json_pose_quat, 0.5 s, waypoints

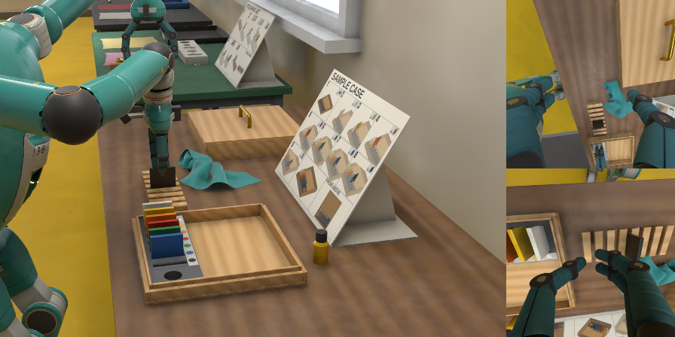R 433 -120 120, -1 9 -100, -21 97 9, 12, tips 0 -15 145, 12 14 147, -12 14 146. L 365 298 277, 1 0 -100, 100 0 1, 110, tips 0 64 146, 12 -63 146, -12 -63 146. Base. Camera 610 -1466 638, 1 93 -36, 100 -1 0
{"right": {"position": [0.433, -0.120, 0.120], "rotation": [0.001, 0.107, -0.993, -0.043], "gripper": 0.012, "thumb": [0.000, -0.015, 0.145], "index": [0.012, 0.014, 0.147], "middle": [-0.012, 0.014, 0.146]}, "left": {"position": [0.365, 0.298, 0.277], "rotation": [0.003, 0.709, 0.705, 0.001], "gripper": 0.110, "thumb": [0.000, 0.064, 0.146], "index": [0.012, -0.063, 0.146], "middle": [-0.012, -0.063, 0.146]}, "base": [0.000, 0.000, 0.000]}

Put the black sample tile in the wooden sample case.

{"right": {"position": [0.420, -0.021, 0.107], "rotation": [0.001, 0.111, -0.993, -0.034], "gripper": 0.013, "thumb": [0.000, -0.014, 0.145], "index": [0.012, 0.014, 0.146], "middle": [-0.012, 0.013, 0.146]}, "left": {"rotation": [0.004, 0.709, 0.705, 0.001], "thumb": [0.000, 0.064, 0.145]}}
